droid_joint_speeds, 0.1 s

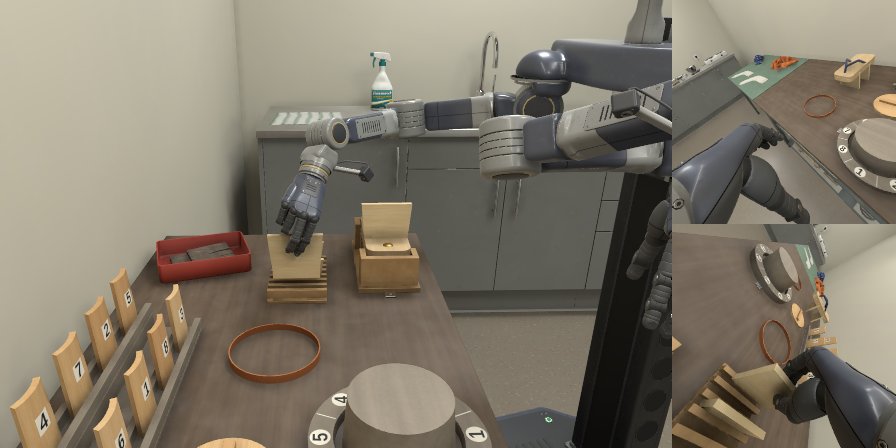R joints 32 82 -84 64 95 -50 -57, 666 -123 104, 38 -10 -92, 27 96 1, 5, tips 15 36 124, 24 56 125, 6 56 125, -10 40 60, -21 39 54. L joints -15 91 64 116 -67 -94 -35, 404 435 250, 22 -14 -97, -57 -82 -1, 96, tips 15 12 123, 21 -106 124, 4 -106 125, -13 -107 122, -28 -104 102. Torso joints 528. Base. Camera 866 823 525, -27 -89 -36, -96 29 0

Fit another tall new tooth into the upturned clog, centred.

[0.41, 0.26, 0.20, 0.39, 0.29, -0.21, 0.05, 1.00, 0.000, 0.000, 0.000, 0.000, 0.000, 0.000, 0.000, 0.000, 0.000, 0.001, 0.008, -0.017, -0.004, 0.008, -0.012, -0.01, 0.00, 0.00, 0.01, 0.00, 0.00, 0.00, 0.00, 0.000, 0.000, 0.000, 0.000, 0.000, 0.000, 0.000, 0.000, 0.000, 0.000, 0.000, 0.000, 0.000, 0.000, 0.000, 0.001, 0.000, 0.000, 0.00]
